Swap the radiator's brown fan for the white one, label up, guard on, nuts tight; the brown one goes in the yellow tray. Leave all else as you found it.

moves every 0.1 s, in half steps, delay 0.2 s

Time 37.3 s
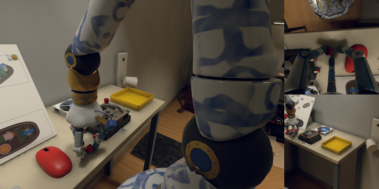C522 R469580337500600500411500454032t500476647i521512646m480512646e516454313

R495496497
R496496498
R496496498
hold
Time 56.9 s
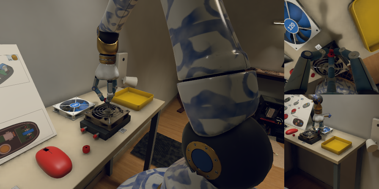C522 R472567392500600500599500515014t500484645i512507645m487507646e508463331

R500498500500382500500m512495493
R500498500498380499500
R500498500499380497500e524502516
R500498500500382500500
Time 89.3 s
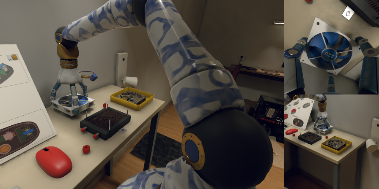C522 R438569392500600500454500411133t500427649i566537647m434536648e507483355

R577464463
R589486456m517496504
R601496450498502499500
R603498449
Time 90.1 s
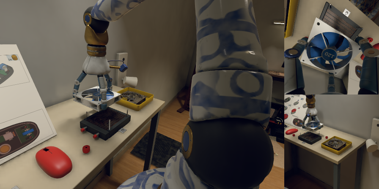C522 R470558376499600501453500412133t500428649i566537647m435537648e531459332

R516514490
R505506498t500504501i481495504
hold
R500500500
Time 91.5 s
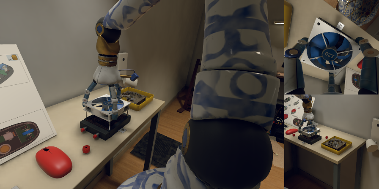C522 R476565373500600500452500412133t500428649i566538648m434538648e532460333

R501528498
R498524499t500502500
R500518500m518497503
hold
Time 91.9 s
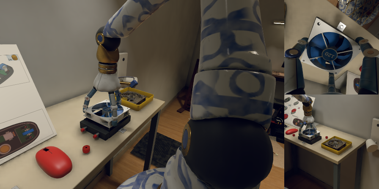C522 R476571373500600500452500412133t500428649i566538648m435537648e531462337

hold
hold
hold
R500500500t500501500i490498502m509499502
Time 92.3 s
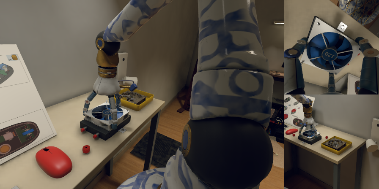C522 R476573373500600500452500412135t500427648i566538647m434538648e531462337

Rt500499500i499500500m500500501
Ri501500500m499500500
Rt500498500i501501500m499501500
Rt500498500i501501500m499501500
Rt500498500i501501501
Rm500501501
hold
R500482500i499500500
R500452500
R504434511t500503499i497498499m503499499
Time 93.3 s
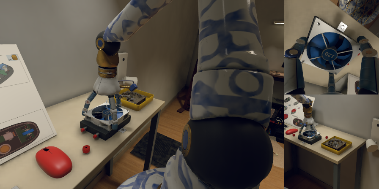C522 R476572373500600500452500412141t500424648i569540648m431540648e531462336

R511436529t500508498i493496499m507496498
R518454551t500508498i492495499m507496498
R525478569t500507499i491495499m508495499e518518533
R530494587t500506500i496498500m508495500e519530553
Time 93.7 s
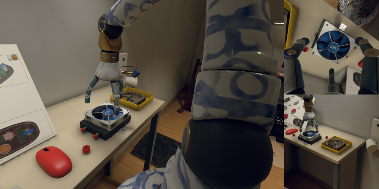C522 R479559379499600500452500412125t500431647i562536647m438536647e534459332

R536500603501498498500i496498500m504497500
R539500609501498498500t500497500i498499500m501499500
R540500612t500498501i492495501m506497501
R539502609t500498500i499499500m501499500
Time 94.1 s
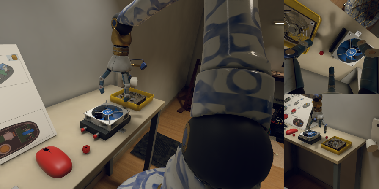C522 R486558400500600499453499412113t500436647i556533647m444532647e537467344

R536502603t500501500i499499500m501500500
R533510590503498499500t500507500i494497500m506497500
R527526579t500503500i501500500m499501500
R520538556t500504500i497498500m503498500
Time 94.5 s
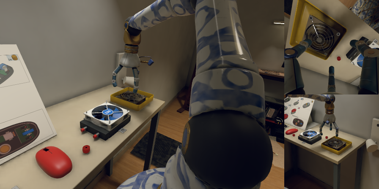C522 R494559421500600499453499412108t500436647i552530647m448530647e538478356

R508546526t500499499i504502499m497502499
R500538504e506516511
R498522499t500499500i503502500
R500510500
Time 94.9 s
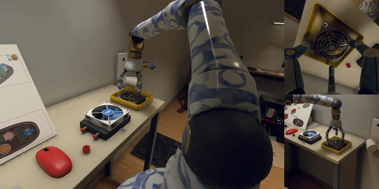C522 R497568429500600499454500411107t500438646i553530646m447531647e538485362

Rm499500500
hold
hold
hold
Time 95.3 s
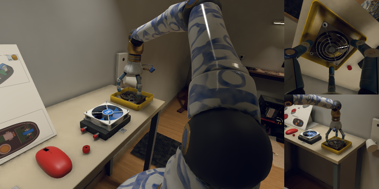C522 R497569429500600500453500412109t500438647i554531647m446531646e538485363

R501514498
R499528497
R498528499
R498520499
R501512498
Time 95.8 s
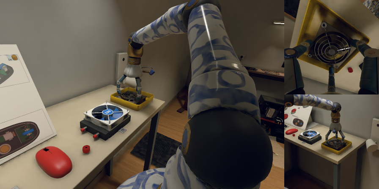C522 R497574429500600500453500412109t500438647i554531647m446531646e538487364

hold
R500506500
hold
Rt500503500i498499500m504498501
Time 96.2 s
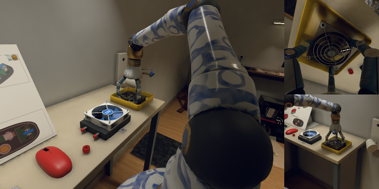C522 R497574429500600500453500412109t500438647i554531647m445531646e538487364

Rt500505500i496497500m506497501
hold
Ri495497500
Ri495498501
Rt500501500
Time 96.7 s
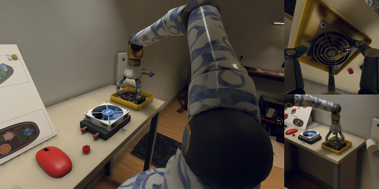C522 R497574428500600500453500412105t500442647i553530646m446530646e538487364

Rt500502500m501500501
Rt500499500m503499500
Rt500503500i492496500m508496500
Ri492495500
Ri491495500m508496501
Rt500503500m508496501
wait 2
R502490501t500503500
R502476501
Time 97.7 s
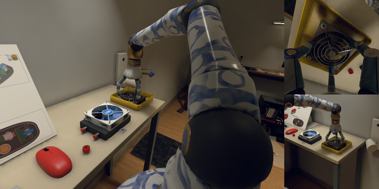C522 R497574428500600500453499412100t500444647i550529646m448529646e538487364

R500476500
hold
hold
hold
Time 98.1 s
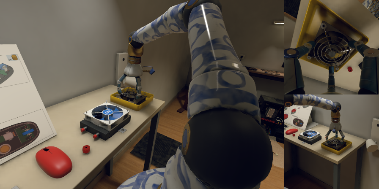C522 R497571428500600500453500412099t500444647i550528646m449529647e538485363

R500494500
R498484499
R496458494
R494436484
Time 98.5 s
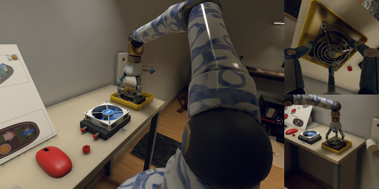C522 R497569428500600500453500412099t500444647i550528646m449529647e538485362

R487446456
R477468432500502500500
R469486415
R466496402e502454450
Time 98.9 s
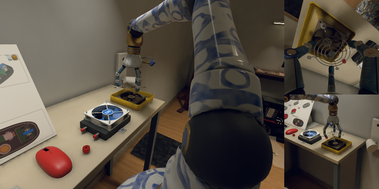C522 R494559420500600501453501412099t500444647i550528646m449529647e538476355

R463500392
R462500389
R463498392
R464500397497502501500
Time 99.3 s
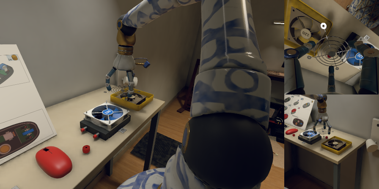C522 R486558398500600501453501412099t500444647i550528646m449529647e537465342

R468502412
R474504428
R483514452
R489524471t500504500i492498500m507496500
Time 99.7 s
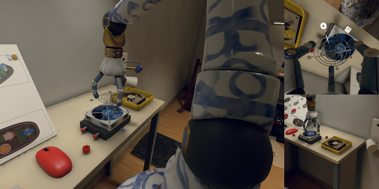C522 R479559378500600501452501412099t500444647i550528646m449529647e534459331

R495520487
hold
hold
R500500500
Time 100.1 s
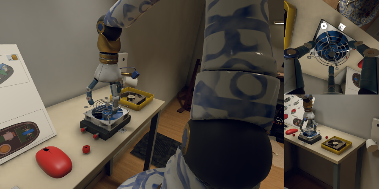C522 R477562374500600500452500412099t500444647i550529646m448528647e533459331

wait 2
R502504501500498500500
R504508502
R502508501500498500500
R500508500i493496501
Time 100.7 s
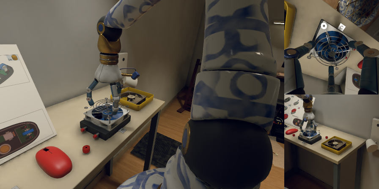C522 R478564375500600500453500412099t500444647i550529646m448528647e533459332

R500508500
R500506500
R500504500
R500504500
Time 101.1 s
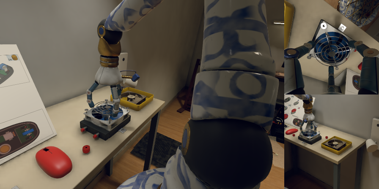C522 R478565375500600500453500412099t500444647i550528647m448528646e533460333

hold
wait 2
R500502500
R500506500
R500510500
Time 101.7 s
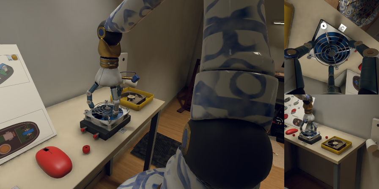C522 R478566375500600500453500412099t500444647i550528647m448528646e532460334

R500510500
R500506500m508498500
hold
hold
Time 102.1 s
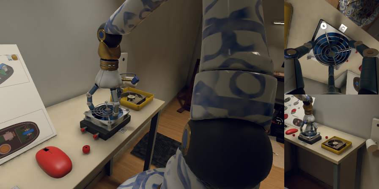C522 R478568375500600500453500412099t500444647i550528647m448528646e532461335

Rt500503500i494497500m506498500
R500498500t500501500i498499500m502499500
Rt500499500i501500500m499500500
R500494500t500498500i501501500m499501500
R500480500t500498500i502501500m498501500e510496494
R500466500t500502500i498500500m504499500
R499462506500498500500t500507500i491496500m510496501
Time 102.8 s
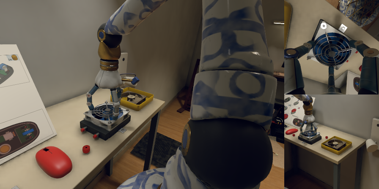C522 R478567375500600500453500412102t500442647i551529647m447529646e533460334

R496466514500492500500t500512499i485492499m515492500
R493478523500486500500t500502500i498499500m502499500
R491488533500482500500t500503500i499499500m502499500
R489496537500480500500t500506500i496498500m505497500
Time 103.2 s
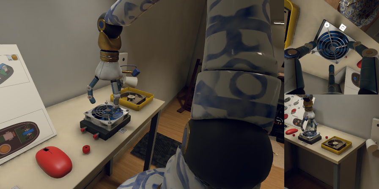C522 R477559377500600500457500410081t500451646i541524647m458524647e534460333

R488498539500478500500t500511500i490494500m510494500
R487500547500474500500t500512500i490494500m510494500
R486500553500470500500t500512500i489494500m511494500
R484500552500468500500t500512500i489494500m511494500
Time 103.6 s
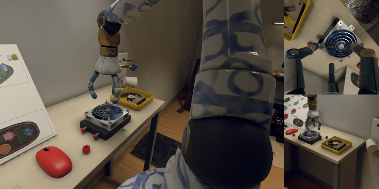C522 R475558385500600500472500404069t500458647i537521647m463521647e534464341

R485500550502470501500t500512500i489494500m511494500
R486504549502472501500t500503500i496497499m505497499
R487506547502474501500t500508497i490494496m510494496
R488514545502474501500t500501500i499499500m501499500
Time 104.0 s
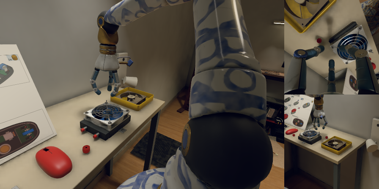C522 R472558396500600500494500400040t500473647i525514647m475514647e532472350

R488522539502478501500t500504499i495498499m505497499
R491534529500484500500t500499502i502501502m498501502
R494544517502490501500t500501500i498499500m502499500
R497550507502496501500t500505498i493496497m507496497
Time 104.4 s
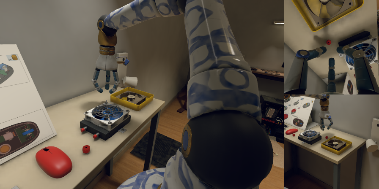C522 R470562405500600499512499401031t500476646i520512645m480511646e530479358

R500548500t500499500i501500500m499501500
R501534498t500498501m497502501
R501516498
R500506500
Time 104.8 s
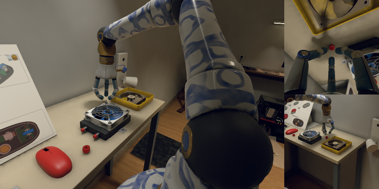C522 R469573407500600499515499401027t500477646i518510645m482510645e529483361

hold
hold
hold
R500514500t500502500i499500500m501499500
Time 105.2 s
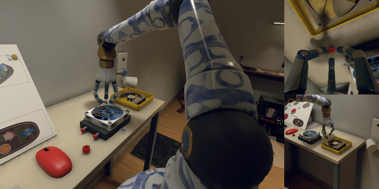C522 R469574407500600500515500401033t500475647i521512646m479512646e529483361

R500526500t500505498i495497498m506497498e501514512
R498524499t500501500i499500500m501499500
R499516497t500504499i496498499m505497499
R501510498t500503501i499500501m502499501
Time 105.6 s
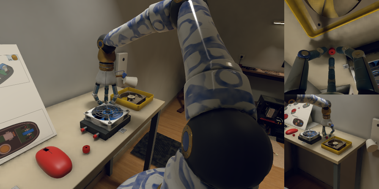C522 R469578407500600500515500401027t500479646i519510645m482510645e529485362

R500506500i498499501
Rt500503501i498499501m502499501
R500502500t500504500i497498500m503498500
Ri496498500m503498500
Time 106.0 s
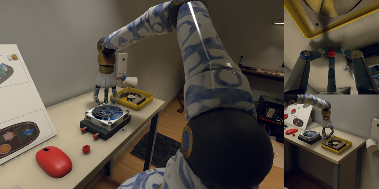C522 R469580407500600500515500401022t500482647i517510646m484509646e529485363

Rt500502499i498499499m502499499
Rt500504498i495497497m506497497
hold
R500496500t500505498i494496497m507496497
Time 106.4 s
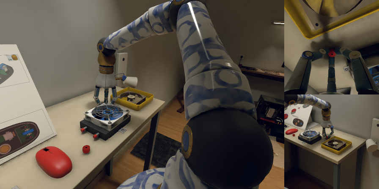C522 R469580407500600500515500401016t500485646i515509646m486508646e529485363

R500484500t500508496i490495495m510494494
R500468500500498500500t500509496i489494495m511494494
R500442500500496500500
R501420498501496498500i489494494
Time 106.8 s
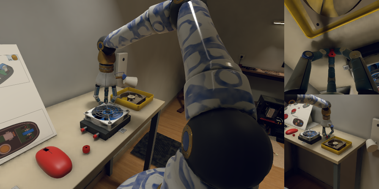C522 R469576407500600500516500401014t500486646i514508645m487507645e529484362

R503418484501490498500i488493494m511494494
R507432466498484499500
R511460448498480499500
R513488440498478499500
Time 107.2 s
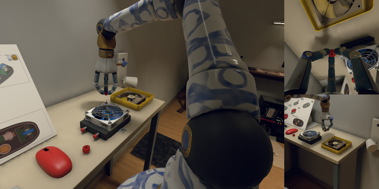C522 R470560403500600500523501403014t500486646i514508645m487507645e531476355

R510510450498480499500e522484482
R508520468498488499500e515498496
R505518485498494499500
R501512494
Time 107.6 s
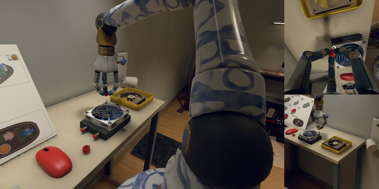C522 R472561393500600500536500407014t500486646i514508645m487507645e536472351

hold
hold
R500500500
hold
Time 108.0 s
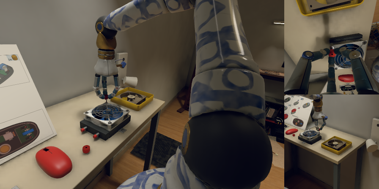C522 R472563392500600500537500407014t500486646i514508645m487507645e536472351

hold
Rm512495494
hold
R499502502
R499506502
R500510500
R501510498
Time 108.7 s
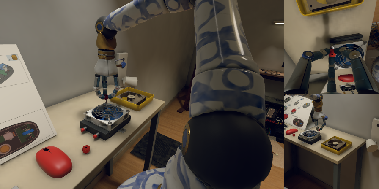C522 R472563392500600500537500407014t500486646i514508646m487507645e535473352

R500508500
R500508500
hold
hold
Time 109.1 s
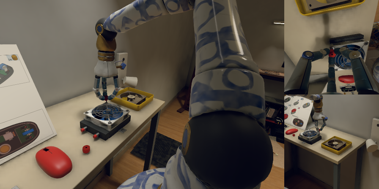C522 R472564392500600500537500407014t500486646i514508645m488507645e535473352

R502500501
R502494501
R500494500
R500492500
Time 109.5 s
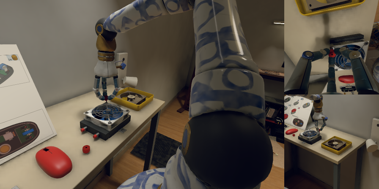C522 R472564392500600500537500407014t500486646i514508646m488507645e535473352

hold
hold
hold
R500502500
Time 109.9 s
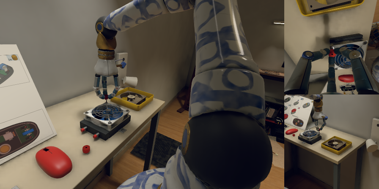C522 R472563392500600500537500407014t500486646i514508646m488507645e536472351

R500506500i488492493m511496495
R501508498
R501510498
R500508500
hold
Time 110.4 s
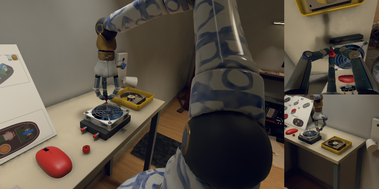C522 R472564392500600500537500407014t500486646i514507645m488507645e535473352

R500508500
hold
hold
R500500500
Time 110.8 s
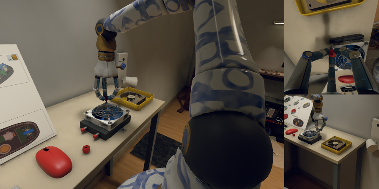C522 R472564392500600500537500407014t500486646i514507645m488507645e535473352

R500494500i488494494m511495495
R500492500
R500492500
hold
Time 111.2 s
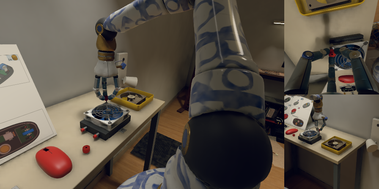C522 R472563392500600500537500407014t500486646i514508645m488507646e535472351

hold
hold
R501502503
R501504503
R501508503
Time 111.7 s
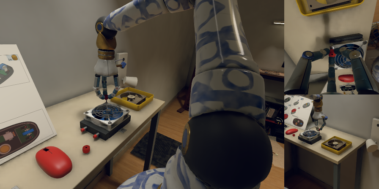C522 R472563392500600500537500407014t500486646i514508645m487507646e535472351

R500510500
R500508500
R500504500
hold
